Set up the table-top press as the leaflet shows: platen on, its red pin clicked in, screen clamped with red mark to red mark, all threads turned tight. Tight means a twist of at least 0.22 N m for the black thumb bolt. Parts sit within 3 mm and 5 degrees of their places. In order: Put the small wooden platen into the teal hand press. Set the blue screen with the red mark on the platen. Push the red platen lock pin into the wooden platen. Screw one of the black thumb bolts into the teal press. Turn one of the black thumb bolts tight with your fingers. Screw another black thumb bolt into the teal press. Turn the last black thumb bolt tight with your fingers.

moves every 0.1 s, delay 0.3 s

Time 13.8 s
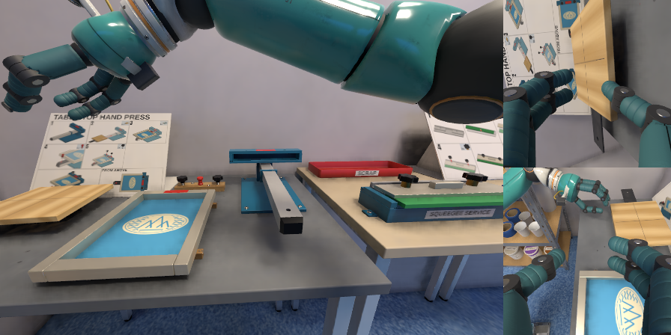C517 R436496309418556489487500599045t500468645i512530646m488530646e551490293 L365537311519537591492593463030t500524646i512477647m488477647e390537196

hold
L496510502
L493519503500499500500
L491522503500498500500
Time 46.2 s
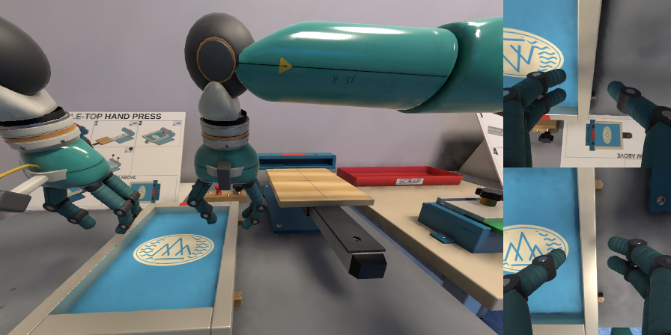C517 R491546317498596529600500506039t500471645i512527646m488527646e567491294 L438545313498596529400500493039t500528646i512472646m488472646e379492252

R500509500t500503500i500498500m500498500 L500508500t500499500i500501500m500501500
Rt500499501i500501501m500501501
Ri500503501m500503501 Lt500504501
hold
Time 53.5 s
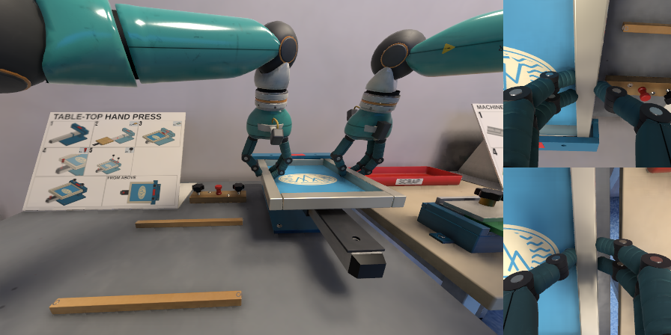C517 R561531351499596528600500506015t500483645i512516646m488515646e611479280 L508531347498596528400500494016t500515645i512483646m488483646e449483287

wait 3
Rt500522490i500483493m500483493 Lt500480491i500517493m500517493
Rt500507498i500495499m500495499 Lt500494498i500505499m500505499
Rt500499500i500501500m500501500 Lt500501500i500499500m500499500
Rt500498500i500502500m500502500 L500501501t500502500i500498500m500498500
Rt500497500i500503500m500503500 Lt500503500i500497500m500497500
Rt500496500i500504500m500505500 Lt500505500i500496500m500496500
Rt500493500i500507500m500507500 Lt500507500i500494500m500494500
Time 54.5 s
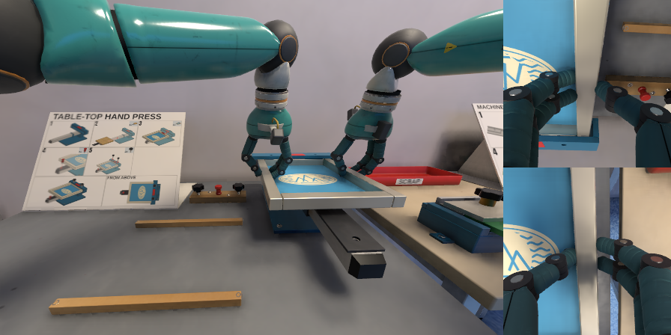C517 R561531351498596528600500506019t500481646i512517647m488517647e611479279 L508531346498596528400500494019t500518645i512481646m488481646e448484286

Rt500495500 Li500496500m500496500
hold
hold
R500498500 L500497500
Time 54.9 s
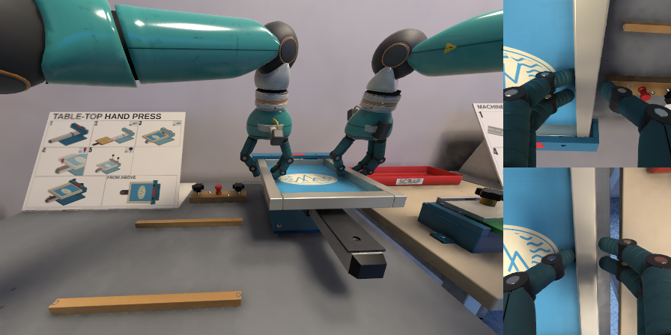C517 R561531351498596528600500506030t500475646i512522646m488523647e612479279 L508531346498596528400500494030t500523645i512477646m488477646e448483286

R500490500 L500485500
R500481500 L499473499t500501500
R500477500 L495471496501501500500
R498478500 L487477492501502500500
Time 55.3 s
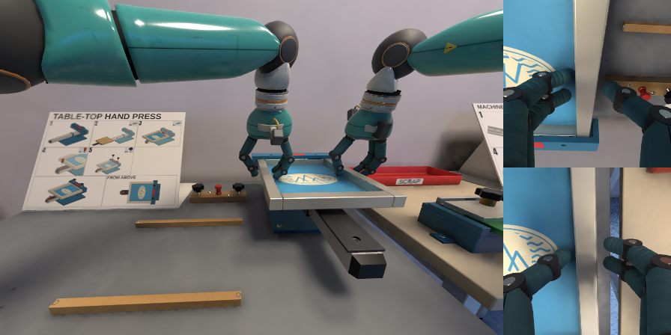C517 R561531351498596528600500506034t500474646i512525646m488525647e612478279 L508530346498596528400500494033t500525645i512475646m488475646e448482287

R492482500499497500500 L473488483502504501500
R484487498497492499500 L461497474503507501500
R473493497495488498500 L455501471504508501500
R466496497494485497500 L454500470504508500500
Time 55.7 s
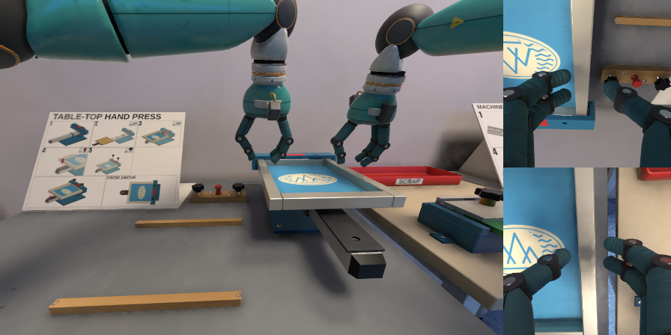C517 R560521351498596528600500507034t500474646i512525646m488525647e610474280 L504518344499595530400500496034t500526645i512475646m488475646e440479287

R463498497494483497500 L455501470503507501500
R463498497494483497500 L455501470503507501500
R464499496494483497500 L455501470504508501500
R464499496494483498500 L455501471504508501500
